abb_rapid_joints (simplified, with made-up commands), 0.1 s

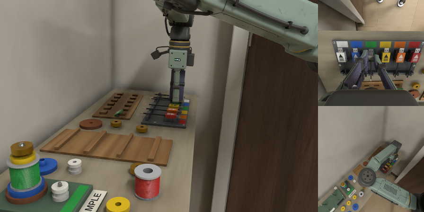R joints -33 108 92 119 75 80 -93, 601 -194 47, 0 0 -100, -14 99 0, 14. Torso joints 618. Base. Camera 420 617 276, 27 -91 -30, -96 -29 4
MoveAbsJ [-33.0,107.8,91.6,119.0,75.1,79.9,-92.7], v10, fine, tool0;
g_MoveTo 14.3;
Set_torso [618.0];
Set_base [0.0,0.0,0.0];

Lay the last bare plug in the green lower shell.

MoveAbsJ [-33.0,107.5,92.1,119.2,75.6,79.6,-92.8], v30, fine, tool0;
g_MoveTo 8.7;
Set_base [0.1,0.0,0.0];
